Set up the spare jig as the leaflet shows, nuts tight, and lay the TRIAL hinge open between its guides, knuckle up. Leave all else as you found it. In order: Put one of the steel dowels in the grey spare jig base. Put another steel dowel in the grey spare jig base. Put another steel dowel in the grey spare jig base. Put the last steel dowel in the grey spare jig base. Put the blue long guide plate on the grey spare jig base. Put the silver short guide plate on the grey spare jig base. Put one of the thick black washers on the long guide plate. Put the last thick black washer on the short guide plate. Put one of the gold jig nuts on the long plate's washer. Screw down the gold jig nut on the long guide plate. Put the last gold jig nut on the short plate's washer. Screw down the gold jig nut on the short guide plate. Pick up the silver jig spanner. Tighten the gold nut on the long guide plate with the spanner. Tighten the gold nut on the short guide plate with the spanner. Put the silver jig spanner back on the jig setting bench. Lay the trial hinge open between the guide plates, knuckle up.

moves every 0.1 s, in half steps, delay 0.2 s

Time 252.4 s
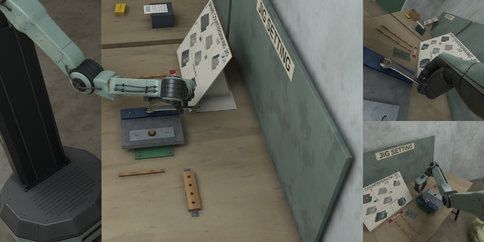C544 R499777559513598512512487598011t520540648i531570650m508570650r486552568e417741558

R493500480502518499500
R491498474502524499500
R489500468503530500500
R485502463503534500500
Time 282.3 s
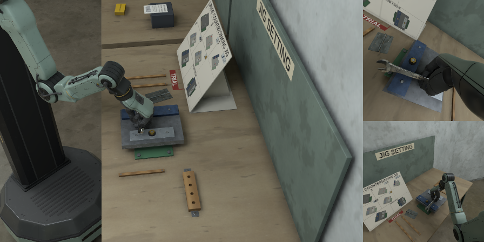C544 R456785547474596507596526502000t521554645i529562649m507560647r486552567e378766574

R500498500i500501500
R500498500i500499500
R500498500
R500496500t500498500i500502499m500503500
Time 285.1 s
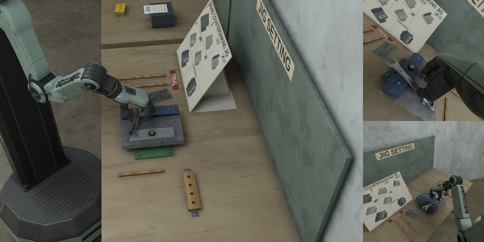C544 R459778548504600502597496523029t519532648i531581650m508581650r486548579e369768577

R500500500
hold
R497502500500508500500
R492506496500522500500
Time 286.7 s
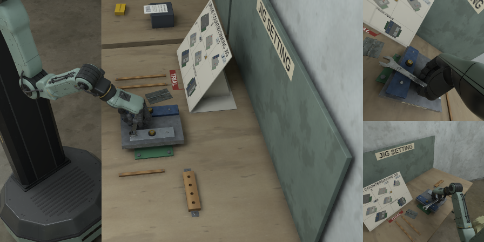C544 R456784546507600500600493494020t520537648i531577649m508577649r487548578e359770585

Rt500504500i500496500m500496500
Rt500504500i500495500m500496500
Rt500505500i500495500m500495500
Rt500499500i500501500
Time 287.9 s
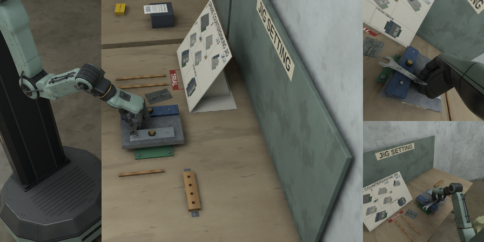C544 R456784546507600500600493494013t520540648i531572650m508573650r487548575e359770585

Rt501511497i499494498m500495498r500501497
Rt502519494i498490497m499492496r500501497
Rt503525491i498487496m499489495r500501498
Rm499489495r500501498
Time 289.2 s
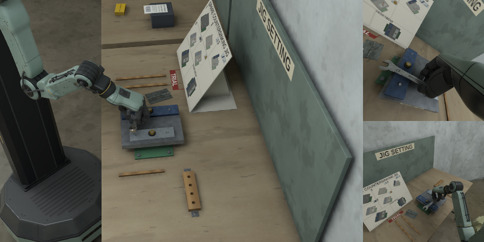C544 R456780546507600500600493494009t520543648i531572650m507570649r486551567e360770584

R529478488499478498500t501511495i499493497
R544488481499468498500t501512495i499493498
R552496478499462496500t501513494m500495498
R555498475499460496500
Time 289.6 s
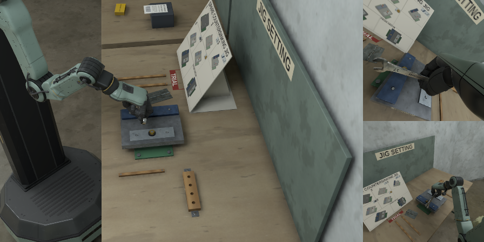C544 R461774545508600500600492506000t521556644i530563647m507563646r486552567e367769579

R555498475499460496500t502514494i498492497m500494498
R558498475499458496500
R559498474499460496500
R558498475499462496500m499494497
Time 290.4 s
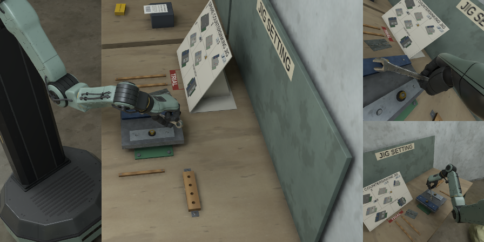C544 R488774533513599504574488566000t520556645i529564648m507563647r486552567e397753555

R549498480497462497500
R544498481499466496500
R540496482499470496500
R536496483497472497500
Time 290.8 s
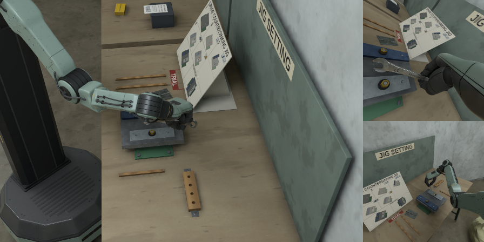C544 R497774530514599507553487584000t520556645i529564648m507563647r486552567e408743548

R531496487497476497500
R529498488497480497500
R524498491497484497500t501514493
R512498495499492498500
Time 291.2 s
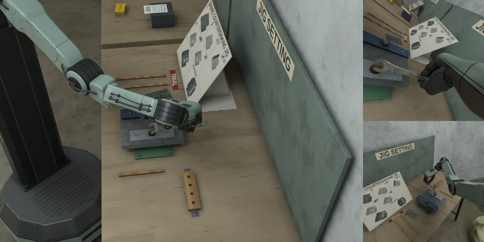C544 R506774526515599509533487594000t520556645i529564648m507563647r486552567e422723540

R502498499500498500500
Ri499493498
hold
R500496500
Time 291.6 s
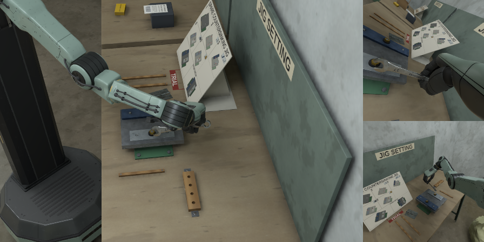C544 R507774525515598509529487595000t520557644i530564648m507563647r486552567e424719539

R496486501500502503500t501514494i499492497m500493497
R488480502501506507500t502513494
R478482505503514513500t502514494
R470488507504518517500i498492497
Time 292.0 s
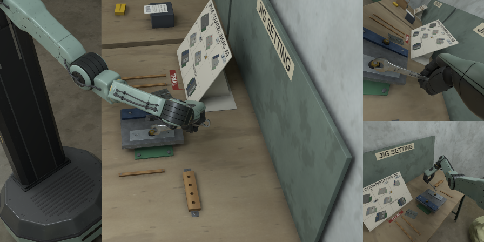C544 R506771526513599509531488594000t520557645i531564649m507563647r486552567e424721539

R468492509503520516500
R468496511503524513500
R466500513503526510500
R468502514504526507500
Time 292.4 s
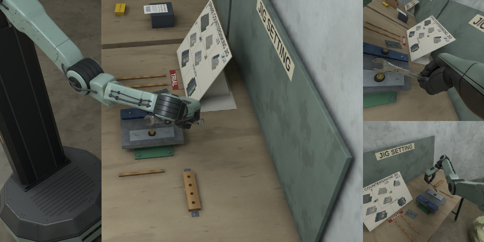C544 R499769527504599509548490587000t520557645i530564649m507563647r486552567e418730542

R466502515504528507500
R464504517504528507500
R461506519502526506500
R458508522501526504500
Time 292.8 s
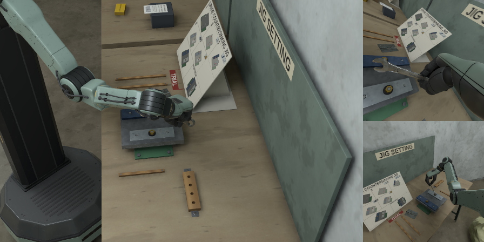C544 R492770530501599511564491577000t520557645i530564649m507563647r486552567e411739546

R457510526501528504500
R454510529501528504500
R452510530500528503500
R450510531500528503500
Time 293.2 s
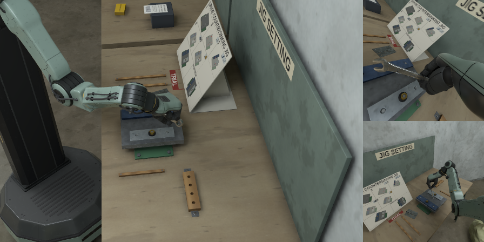C544 R481772537500599511580493559000t520557645i530564649m507563647r486552567e397753555

R452512533501528504500
R452512533500526503500
R452512533500526503500
R455514530500526506500
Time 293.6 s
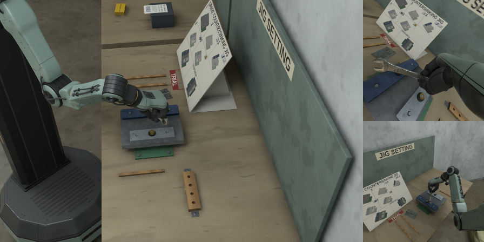C544 R471775544501599510591494540000t520557645i530564649m507563647r486552567e384762565

R462516524498522507500
R473518515498516510500
R484522509496510514500
R494524505494504518500
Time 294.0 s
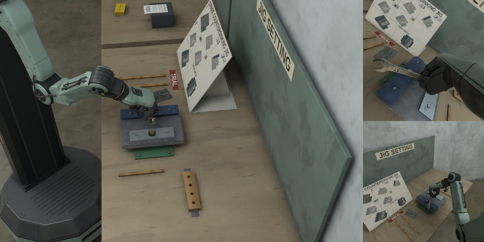C544 R462778549499600509597499524000t520557645i530564649m507563647r486552567e375767573

R500520503494500521500
R501518502492500522500i498491497
R503516500491500523500
R504512502490498522500
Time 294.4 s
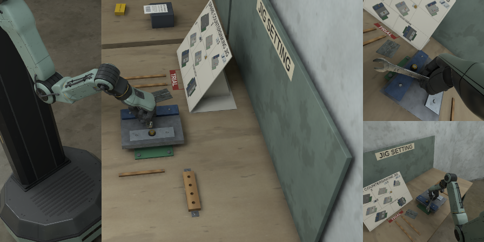C544 R460783549484599504597515521000t520557645i530564649m507563647r486552567e378766574

R501506502495498512500m500492496
hold
hold
R500504497t501510496i499494498m500495498
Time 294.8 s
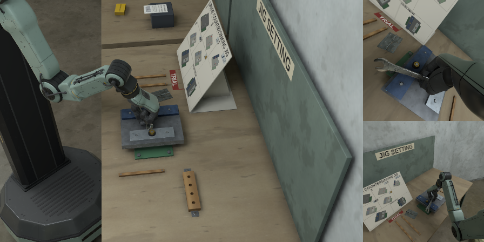C544 R461785550474597499594526521000t521556645i530564649m508562647r486552567e382764573

R500504497501502502500t500502499i500499499m500499499
Rt499500500i500501500m499500500
R500502497501500502500t500501500
Rt500501500
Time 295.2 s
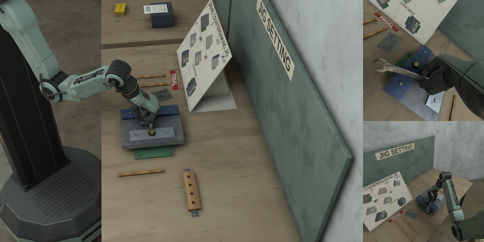C544 R460785549474596499594526521000t521555645i531564649m508563647r486552567e382764573

R502500499t500501499m500500499
Rt500498499i500503500m501502499
Rt500494500i500507500m501506500r500499502
R499500498t500490502i500508500m501507501r501497505
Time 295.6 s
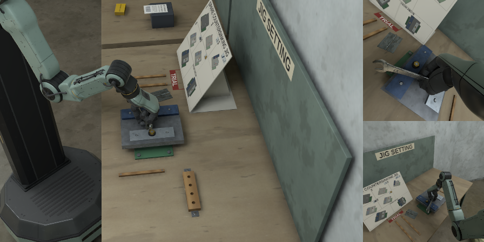C544 R460785549473596499594526521000t520555645i531565649m507564647r486552567e382764573

Rt499489503i500508501m501506502r501497510
R500500500t499491503i500507501r500499507
Rt499493502i500507502m500504502r500499507
Ri501507502
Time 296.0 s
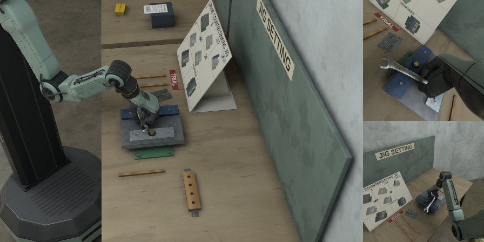C544 R460784549473596500594526521010t519543648i530572649m508571649r487549576e383764573

R500500500t500497500i501507501
Rt500497500i501509501m500504500r500500501
R501500502t500498500i501507501m500502500
Rt500496500i501509501m500506500
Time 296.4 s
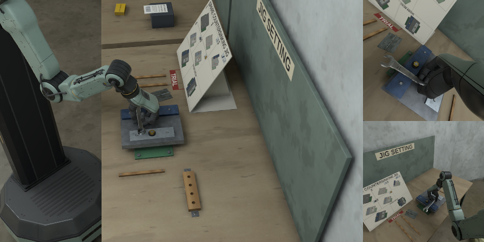C544 R460784549473596500594526521017t519538649i530575649m508574650r487548579e383764573

R500498500t501497500i501507501m500502500
R500498500t501495500i501509501m500505500
R500496500502500499500i500507501
R497490500503500487500m500502500
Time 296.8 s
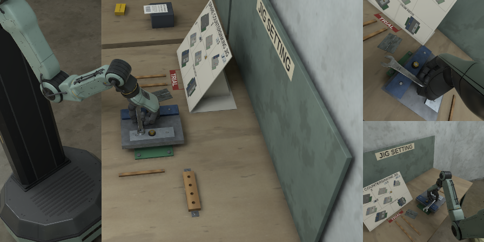C544 R460783549473596500594526521027t520534649i531582650m508579650r487548579e383764573

R496482498503500476500t500499500i499500500
R493480498502502472500i500495499
R493482498501504470500i500494499
R493488498500506472500
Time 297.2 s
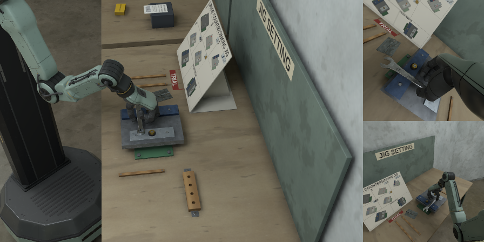C544 R461781549485599501597514521032t520532649i531587651m508581650r487548579e379765573

R493492498499506474500i500498500
R496496498500504484500
R497498500i500499500
hold
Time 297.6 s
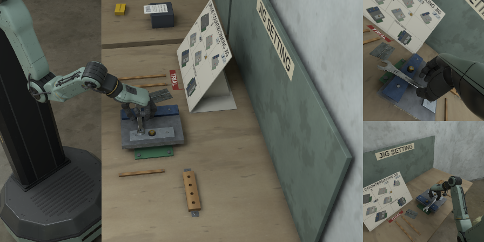C544 R460778549505600502598494517030t520532649i531581650m508581650r487548579e369768578

hold
hold
hold
R498514504497500497500t500501500
R498528507498500494500t500505499i500498499m500498499r500500499
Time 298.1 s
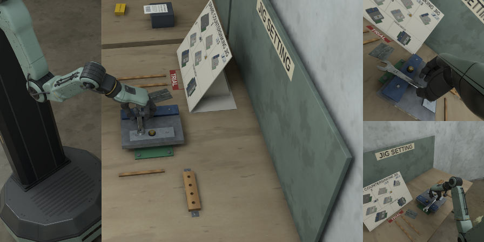C544 R460778549506600502598494517030t520532649i531581650m508581650r487548579e367769579

R498528507t499500500i500501500m501500500r500500501
R500524503499500498500t500503500i500499500m500498500r500500499
R500514500t500505499i499497500m500497500r500500497
Rt501508498m499496499
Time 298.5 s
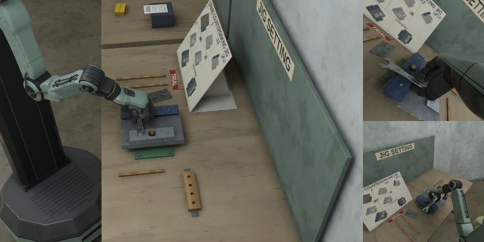C544 R459783550509600501598491517027t519534648i531580649m508580649r487548579e363770582

Rt500498500i500499500m500500501r500500501
Rt500497501m500500501r500500503
Rt499499502i501498501m500497501
Rt500502501m500495500
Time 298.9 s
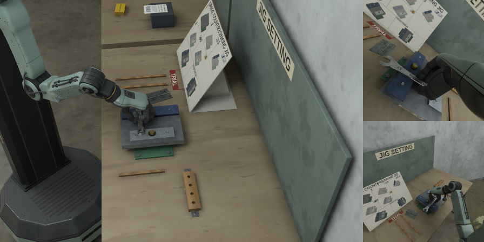C544 R459784550509600500598491517021t520538648i530577649m508577650r487548578e362770582

Rt500504500i500496500m500494500
Rt500506500i500494500m500494500
Ri500494500m500494500
Rt500500499i500494500m500500499
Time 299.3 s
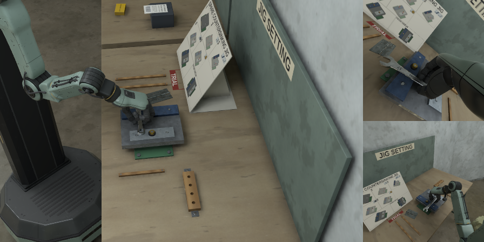C544 R459784550509600500598491517017t520538649i531575650m508573650r487548580e362770582

Rt500504498i499498499m500497498
Rt501509497i499498498m500496497r500500497
Rt501512497i499498498m500494498r500500496
hold
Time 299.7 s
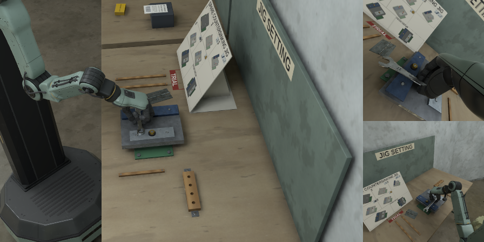C544 R459784550509600500598491517014t519538649i531571651m508572650r487548580e363770582

Ri499496499r500500497
Rr500500497
Rr500500497
Rr500501497
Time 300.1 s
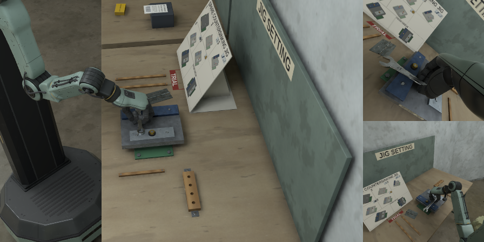C544 R459784550509600500598491517013t520540649i530572650m509571650r487549574e362770582

Rt501512497i500495499r500501497
Rt502517495i499493498m499491497r500501497
Rt502518494i499492497m499491496r500501497
Rt502519494m499490496
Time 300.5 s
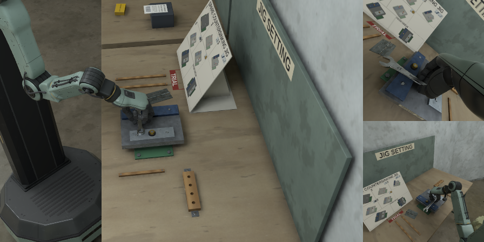C544 R459784550509600500598491517012t520540649i531572650m509571650r487550571e362770582

Ri499492497r500501498
hold
hold
R500484500
R500470500
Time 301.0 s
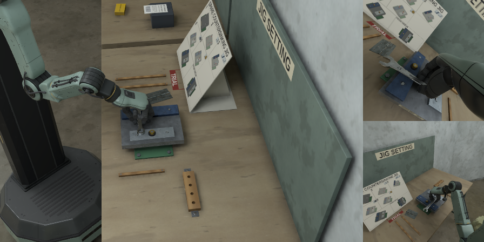C544 R459784550509600500598491517012t520540649i531571650m508571650r487551568e362770582

R500464500
R502464499
R502478499
R500494500
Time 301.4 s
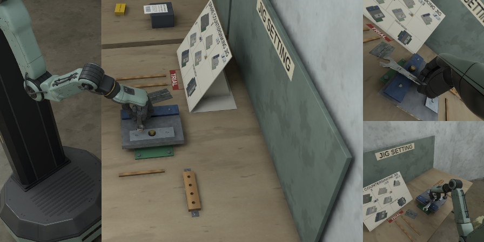C544 R459779550509600500598491517012t520540649i531571650m508571650r487551568e365769581

hold
R500498500
R502496499500498500500
R510490494500492500500
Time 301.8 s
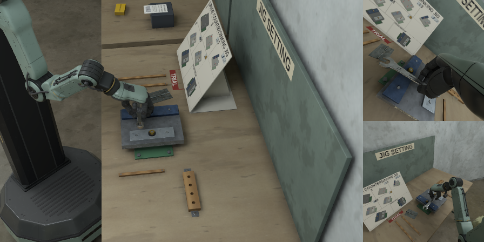C544 R460776550509600500598491517012t520540649i531571650m508571650r487551568e366769580

R524486488500484497500
R540490479499472496500
R555494472499464496500
R562496469499460496500
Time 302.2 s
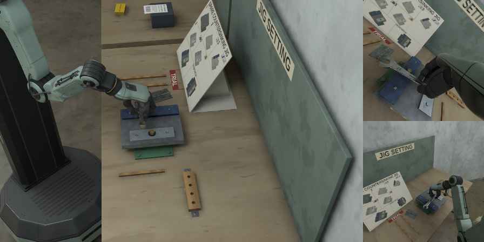C544 R463774548510599500596490526012t520540649i531571650m508571650r487551568e373767574

R562498469499460496500
R565498466499462496500
R565498466498462494500
R560496468499462493500
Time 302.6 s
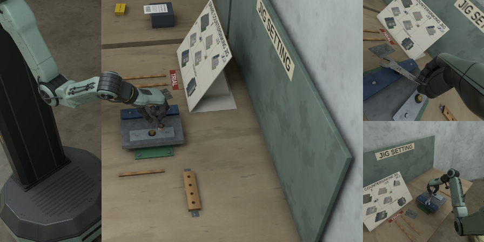C544 R476774542512599502585488551012t520540649i531571650m508571650r487551568e385762565

R554498471499462493500
R551498473498464494500
R548498476497464497500
R544496478499468496500
